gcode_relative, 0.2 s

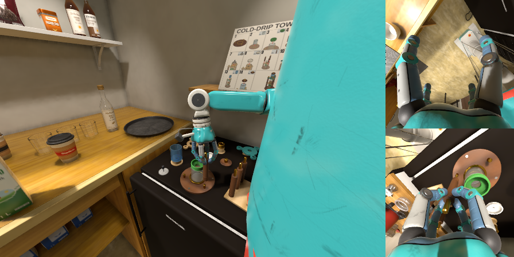R 285 -421 144, -21 12 -97, 22 -96 -17, 17, tips 0 -15 123, 15 0 123, 0 15 123, -15 0 123. L 478 103 428, 0 0 -100, 0 -100 0, 126, tips 0 73 123, 73 0 123, 0 -73 123, -73 0 123. Base. Head -58 25. Camera 125 -78 444, 48 -77 -42, -85 -53 0

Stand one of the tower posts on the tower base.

T1 G91 G1 X1.7 Y-0.6 Z-0.3 A0.0 B0.0 C0.0 S2.2
